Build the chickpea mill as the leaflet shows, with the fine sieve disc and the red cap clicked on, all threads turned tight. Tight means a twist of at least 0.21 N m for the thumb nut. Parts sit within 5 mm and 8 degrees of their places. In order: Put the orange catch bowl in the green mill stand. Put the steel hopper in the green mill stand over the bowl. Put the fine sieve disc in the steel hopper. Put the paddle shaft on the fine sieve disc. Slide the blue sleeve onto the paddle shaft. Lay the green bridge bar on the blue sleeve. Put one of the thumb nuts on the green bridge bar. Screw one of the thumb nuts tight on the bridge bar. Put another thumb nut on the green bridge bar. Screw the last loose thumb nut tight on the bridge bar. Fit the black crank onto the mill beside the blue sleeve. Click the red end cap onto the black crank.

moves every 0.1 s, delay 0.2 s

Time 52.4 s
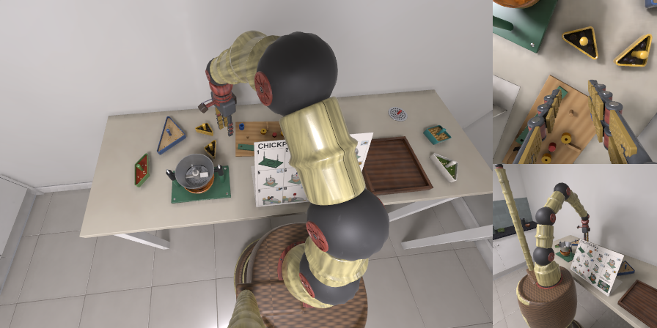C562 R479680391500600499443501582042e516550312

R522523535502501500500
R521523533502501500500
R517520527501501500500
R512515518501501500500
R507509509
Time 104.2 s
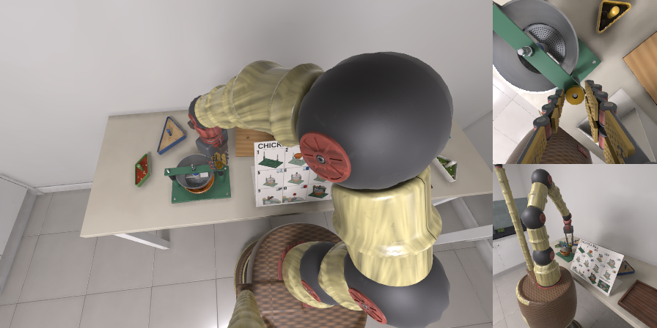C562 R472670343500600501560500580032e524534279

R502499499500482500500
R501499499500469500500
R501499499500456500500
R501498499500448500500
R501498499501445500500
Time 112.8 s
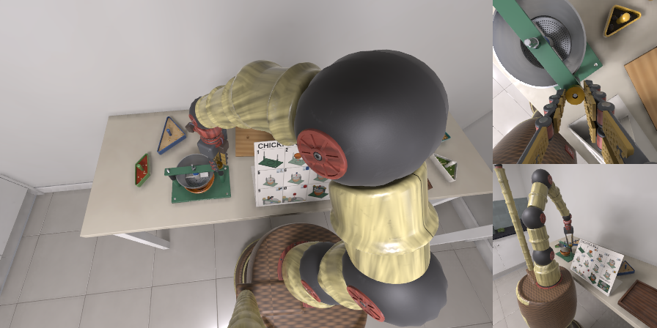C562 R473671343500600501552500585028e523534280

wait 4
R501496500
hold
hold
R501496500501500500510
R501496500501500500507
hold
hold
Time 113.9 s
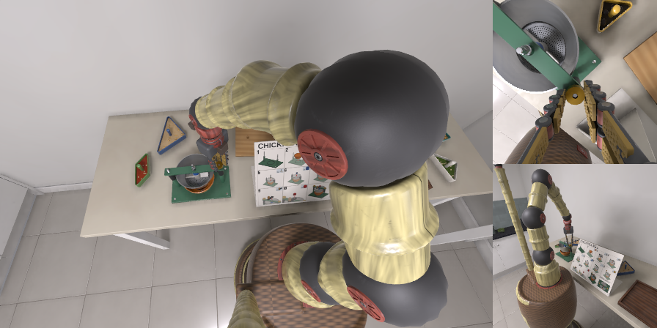C562 R473671343500600501560500580028e523534280

hold
hold
R501497498
R501492498
R501488499
R502487499
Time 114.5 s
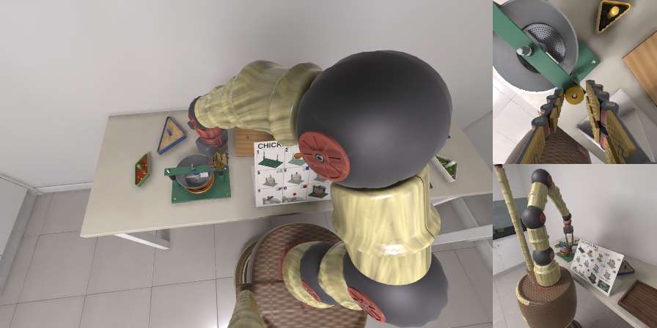C562 R472670343500600501560499580035e523534280

R502491499
R501495499
hold
hold
hold
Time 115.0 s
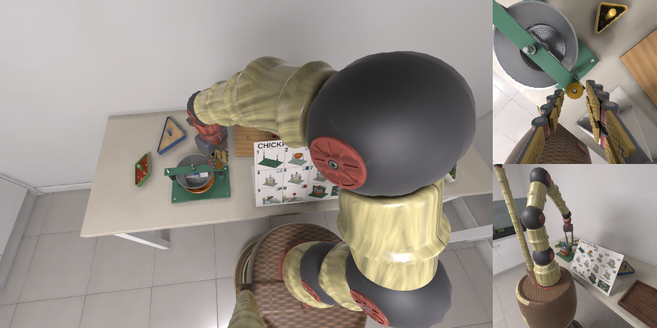C562 R472666343500600502560499580035e525533278

hold
hold
R502500499
hold
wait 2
R501498499500489500479
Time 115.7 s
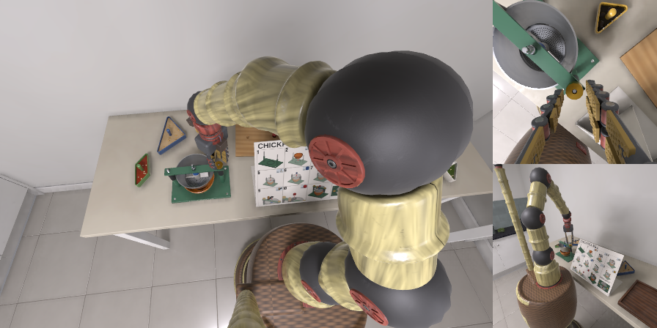C562 R473666343500600501560499580035e525533278

R501498499500475500500
R501498499500461500500
R501498499500450500500
R501498498500446499500
R501498498500445499500
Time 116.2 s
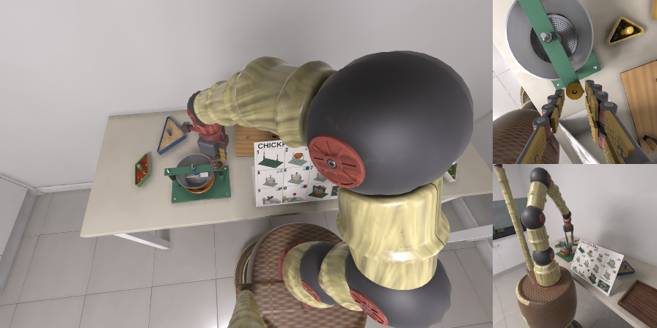C562 R473666343500600501520499598029e525533278

R501499499500444500500
R501499500500444500500
R502498499500445500500
R501498499500445499500
R501498499500444499500
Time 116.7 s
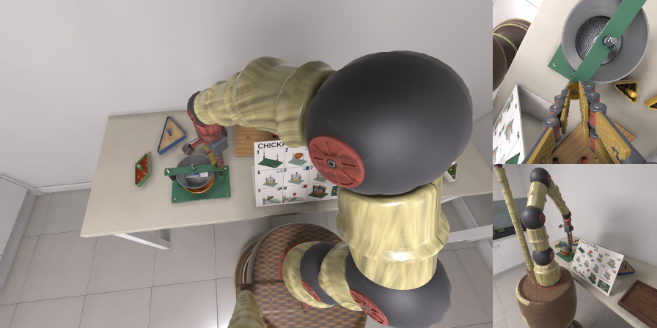C562 R472666343500600501426499568014e525533278

R501499499500444500500
R501498499500444500500
R502498499500444500500
R501498499500444499500
R501499499500445499500
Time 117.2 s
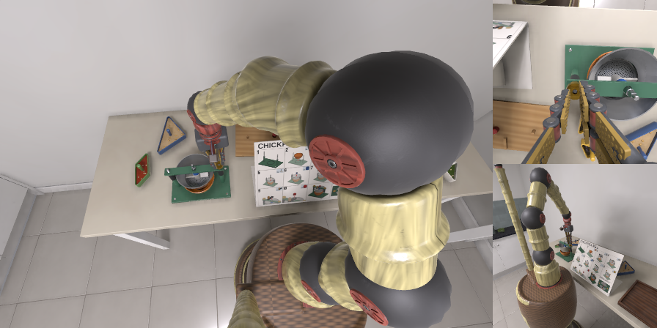C562 R472666343500600501404500471014e525533278

R501499499500445500500
R501498499500444500500
R502498499500444500500
R501498499500444500500
R501498499500445499500
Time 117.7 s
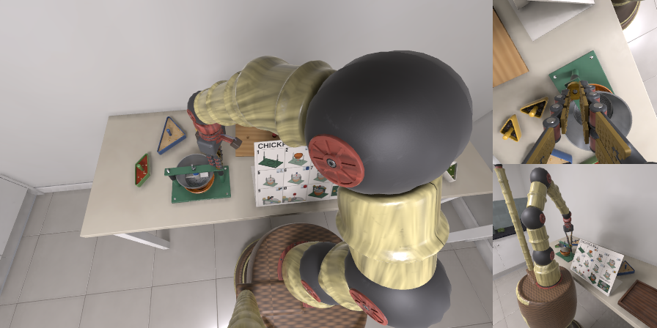C562 R473666343500600501466501406014e525533278

R501498499501445499500
R501499499500444500500
R501499498500444500500
R501498499500444500500
R501498499500444500500
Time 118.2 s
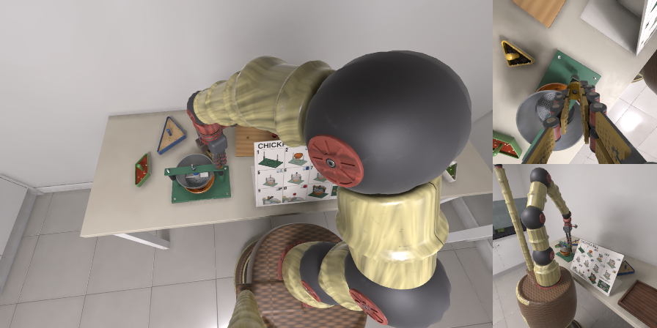C562 R473666343500600501571501430014e525533278

R501498499500445500500
R501499499500447500500
R501498499500456500500
R502499499500468500500
R502502499501483500500
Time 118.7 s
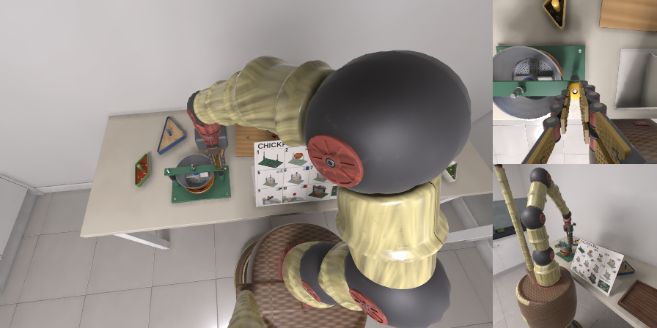C562 R472666343500600501599500514014e525533278

R502507498501494500500
R501509498500499500500
R501509498
R502510499
R502514499500502500500
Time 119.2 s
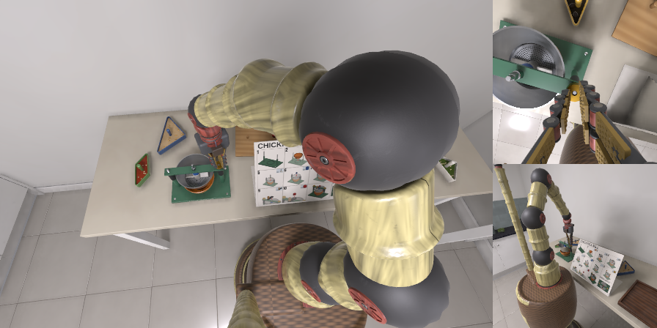C562 R472669343500600501590500544014e524534279

R502515498500512500500
R502515498499524499500
R502515498499538499500
R502515499499549500500
R502515499500554500500
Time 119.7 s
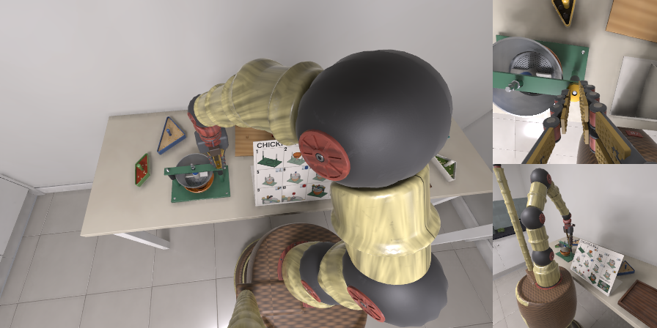C562 R471669344499600502596500528014e522534281

R502515499500555500500
R503515499499555500500
R503515499499556501500
R503515499500556500500
R503515498500555500500
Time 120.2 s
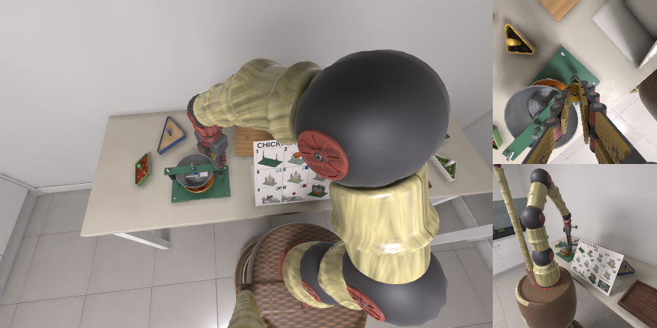C562 R471669344500600501572501430014e522534282

R504515498500555500500
R504515498500556501500
R504515498500556500500
R504515498500555500500
R504515497500555500500
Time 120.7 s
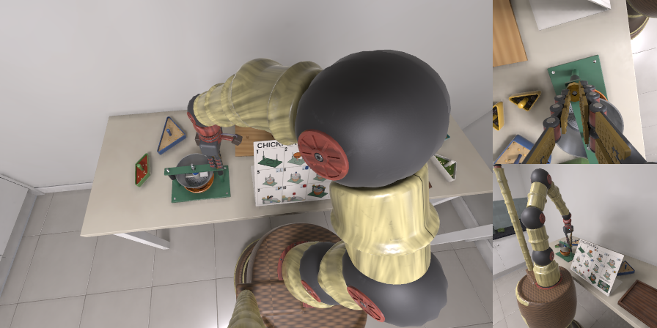C562 R471669344499600501479501402014e522534281

R503515498500556500500
R503515498500557500500
R503515498500555500500
R503515498500545500500
R503515497499533500500
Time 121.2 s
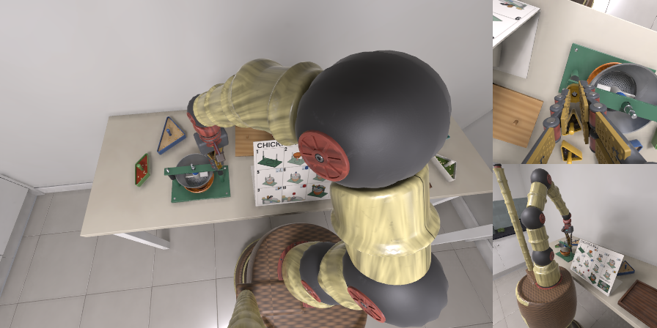C562 R471669344500600501406500465014e522534281

R503515497499519500500
hold
R503515497500503500500
hold
hold
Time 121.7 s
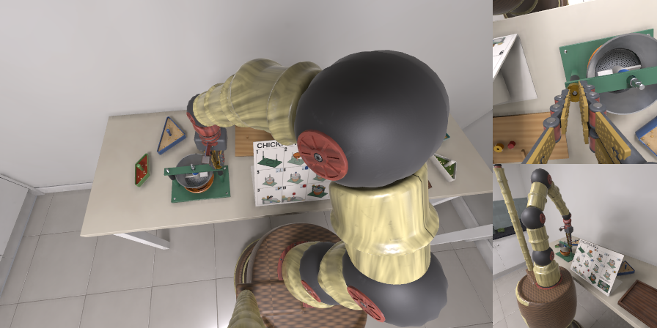C562 R471669344500600501400500503013e522534281

R503506497499502500532
R503495497
R503476498500501500500
R505460502501498501500
R515468516500489501500
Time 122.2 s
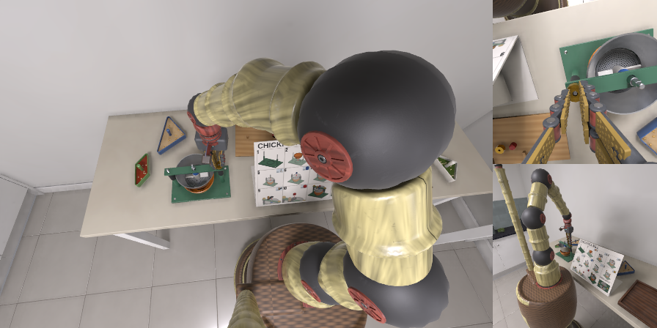C562 R473667343501600500400501505014e524534279

R525490533500480500500
R528509545500476500500
R528517545500475499500
R532520540500475499500
R535519536501475500500
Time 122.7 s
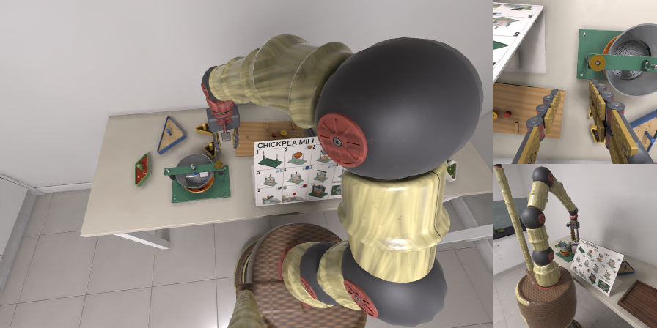C562 R482660358499600501403499475046e527533281

R538518533501475500500
R540519532501475499500
R541520531501474499500
R541521530501474500500
R542520529501475500500
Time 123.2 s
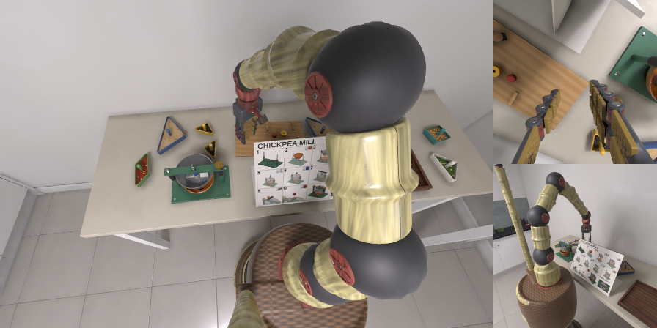C562 R501671377499600500425499434045e529538297

R544520527501475499500
R544520526501475499500
R543520525501475499500
R542521525501476499500
R540522524501477500500
